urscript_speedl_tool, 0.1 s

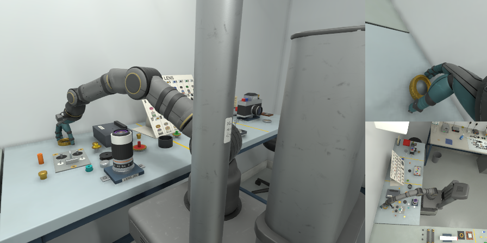R -473 301 755, 0 100 0, -87 0 50, 74, tips 13 -4 105, 20 83 105, 6 83 105. Base. Camera 314, 0 27 96, 100 -2 0

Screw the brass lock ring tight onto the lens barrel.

speedl(in_tool([0.000, 0.000, 0.000, 0.00, 0.00, 0.00]), a=5)
rq_move(37)
set_thumb([-0.001, 0.025, 0.000])
set_index([0.000, -0.025, 0.000])
set_middle([-0.005, -0.026, 0.000])
set_base([0.000, 0.000, 0.00])
